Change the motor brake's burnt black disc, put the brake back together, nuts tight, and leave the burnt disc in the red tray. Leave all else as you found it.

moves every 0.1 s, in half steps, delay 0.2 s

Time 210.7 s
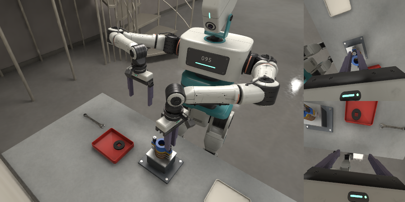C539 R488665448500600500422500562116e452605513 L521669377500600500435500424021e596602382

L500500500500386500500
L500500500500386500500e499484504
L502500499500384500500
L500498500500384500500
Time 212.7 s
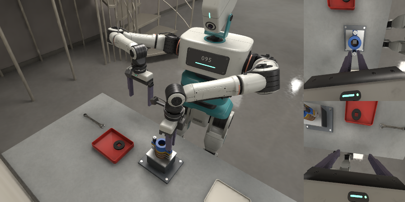C539 R488665448500600500422500562116e452605513 L521669376500600500547500588020e595592385

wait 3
L500500500500550500500
L500500500500598500500
L500500500500614500500
L500500500500614500500
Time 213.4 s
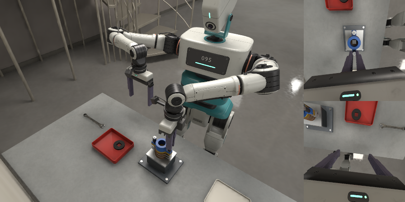C539 R488665448500600500422500562116e452605513 L521669376500600500560500580012e595593385

L500500500500616500500
L500500500500616500500
L500500500500616500500
L500500500500616500500
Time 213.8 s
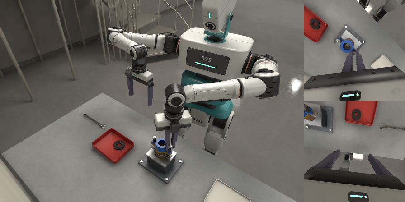C539 R488665448500600500422500562116e452605513 L521669376500600500600500507012e596596384

L500500500500616500500
L500500500500616500500
L500500500500616500500
L502500499500616500500e501506497
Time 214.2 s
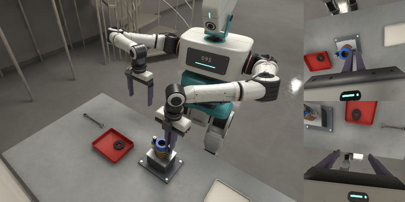C539 R488665448500600500422500562116e452605513 L521669376500600500569500428012e596599383

L502500499500616500500
L502500499500616500500
L502500499500616500500
L502500499500614500500
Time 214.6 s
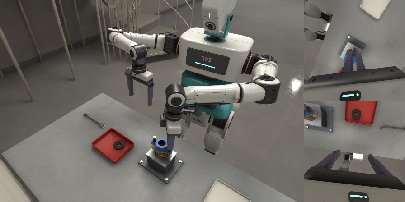C539 R488665448500600500422500562116e452605513 L521669377500600500489500401012e596601382

L502500499500614500500
L502500499500616500500
L502500499500616500500
L502500499500616500500
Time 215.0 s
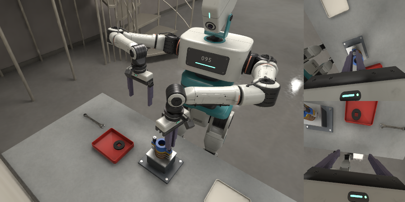C539 R488665448500600500422500562116e452605513 L521669377499600500417500444012e597603382

L502500499499616498500
L502500499499616498500e499498503
L500500500500616500500
L500500500500608500510
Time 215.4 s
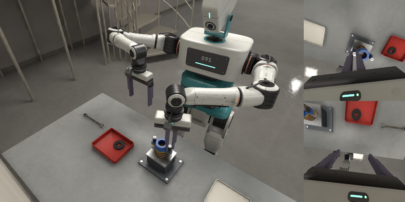C539 R488665448500600500422500562116e452605513 L521669377500600501404500528012e596605381

L500500500500568500509
hold
hold
L500500500500500500500
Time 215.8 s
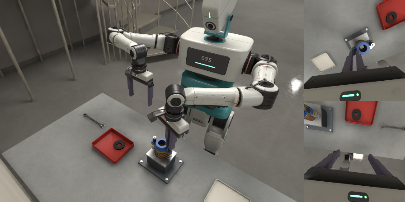C539 R488665448500600500422500562116e452605513 L521669377500600501447500585012e596605381

hold
hold
hold
L500500500500452500500
L500500500500402500500
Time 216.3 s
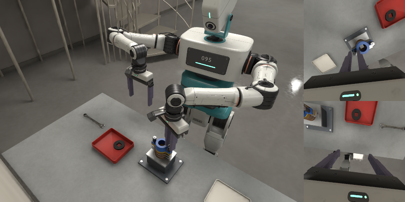C539 R488665448500600500422500562116e452605513 L521669377500600501448500585021e596605381

L500500500500386500500
L500500500500384500500
L500500500500384500500
L500498500500384500500
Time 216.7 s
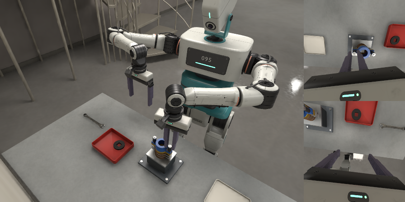C539 R488665448500600500422500562116e452605513 L521670377500600501406500534021e596605381

L500500500500384500500
L500500500500384500500e501486502
L500500500500384500500
L500500500500384500500
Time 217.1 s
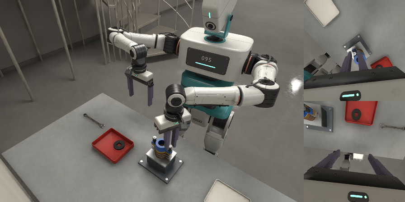C539 R488665448500600500422500562116e452605513 L521670377500600500414500449021e596604382

L500500500500384500500
L500500500500384500500
L500500500500386500500
L500500500500386500500
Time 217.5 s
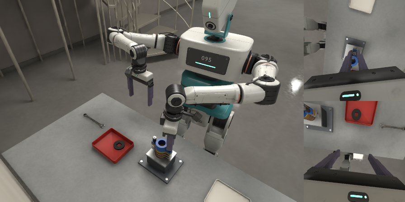C539 R488665448500600500422500562116e452605513 L521669376500600500484500401021e596601382

L500500500498384501500
L500500500498384501500e499484504
L500500500500384500500
L500498500500384500500
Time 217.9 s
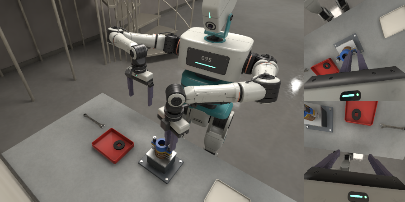C539 R488665448500600500422500562116e452605513 L521669377500600499565500424021e596599382

L500500500500384500500
L500500500500384500500
L500500500500384500500
L500500500500384500500
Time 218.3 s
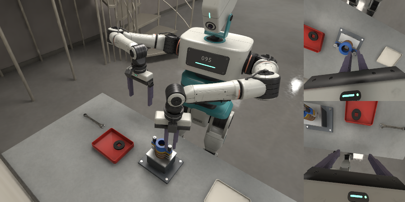C539 R488665448500600500422500562116e452605513 L521670377500600500600500501021e596597383

L500500500500384500500e496482508
L500500500500392500479
L500498500500434500500
L500500500500476500500
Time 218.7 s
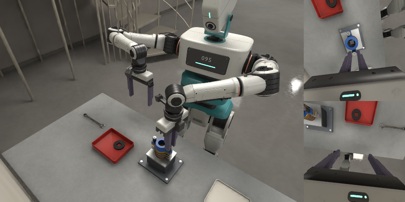C539 R488664448500600500422500562116e452605513 L521669376500600500564500577021e595594385

hold
hold
hold
hold
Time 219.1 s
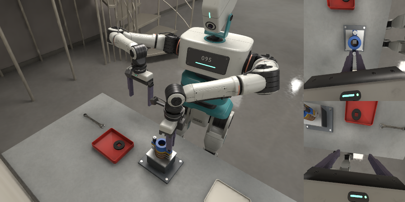C539 R488665448500600500422500562116e452605513 L521669376500600500548500588012e595592385

hold
L500500500500550500500
L500500500500598500500
L500500500500614500500
L500500500500616500500
L500500500500616500500
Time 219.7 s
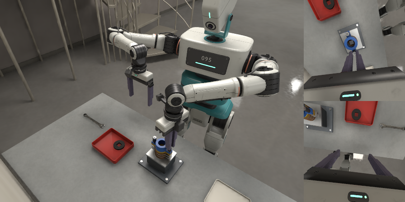C539 R488665448500600500422500562116e452605513 L521669376500600500582500557012e595594385

L500500500500616500500
L500500500500616500500
L500500500500616500500
L500500500500616500500
